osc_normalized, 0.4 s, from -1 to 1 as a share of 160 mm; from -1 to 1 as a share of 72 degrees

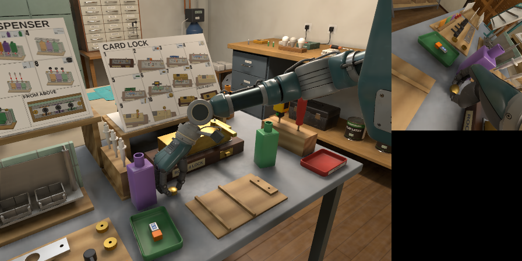R 473 233 820, -1 0 -100, -8 100 0, 19, tips 15 30 124, 23 63 125, 6 65 125, -10 43 56, -22 41 51. Camera -84 472 1288, 78 -44 -44, -50 -87 -1

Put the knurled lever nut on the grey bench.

[0.001, -0.001, -0.022, 0.000, 0.000, 0.000, 0.92, 0.000, 0.000, 0.000, 0.000, 0.000, 0.000, 0.000, 0.000, 0.000, 0.000, 0.000, 0.000, 0.000, 0.000, 0.000]
